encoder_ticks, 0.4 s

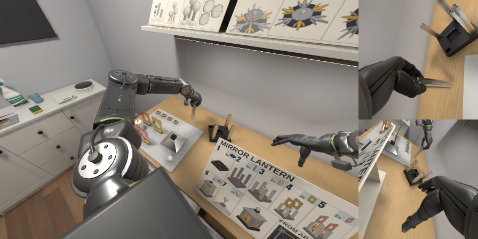R joints 95 23 -102 75 118 -50 -37, 579 0 241, 0 0 -100, 20 98 0, 81, tips 13 -10 103, 18 89 104, 3 90 105, -11 90 102, -24 88 86. L joints 100 73 -120 81 89 -30 -21, 576 499 180, 14 31 -94, -90 43 0, 13, tips 13 -26 104, 18 -51 106, 3 -52 105, -11 -46 103, -23 -47 92. Torso joints 829. Base. Head 52 44. Camera 106 67 654, 45 57 -69, 78 -62 0
3127,2309,890,2897,3392,1478,1631,81,13,-10,103,18,89,104,3,90,105,-11,90,102,-24,88,86,3189,2873,684,2965,3061,1710,1812,13,13,-26,104,18,-51,106,3,-52,105,-11,-46,103,-23,-47,92,829,0,0,2048,2635,2544

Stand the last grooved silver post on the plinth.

3128,2309,891,2898,3393,1478,1632,81,13,-10,103,18,89,104,3,90,105,-11,90,102,-24,88,86,3142,2739,733,2923,3184,1714,1660,0,14,-40,100,17,-42,103,4,-46,103,-11,-45,103,-23,-48,92,829,0,0,2048,2635,2544
